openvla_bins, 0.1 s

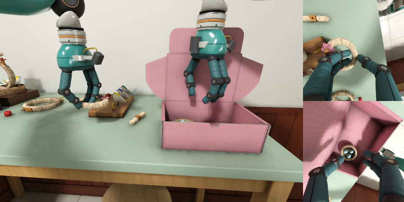R 126 -19 367, -2 94 33, 43 31 -85, 45, tips 0 -31 145, 12 31 146, -12 31 146. L -187 1 393, 0 94 33, -46 29 -84, 13, tips 0 17 145, 12 -14 146, -12 -14 146. Base. Head 5 19. Camera 223, 0 -95 -33

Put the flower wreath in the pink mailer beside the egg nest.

145 123 120 127 134 136 49 128 131 128 128 125 128 128 125 128 147 123 123 128 137 131 0 128 128 128 128 128 128 128 128 128 128 128 128 128 128
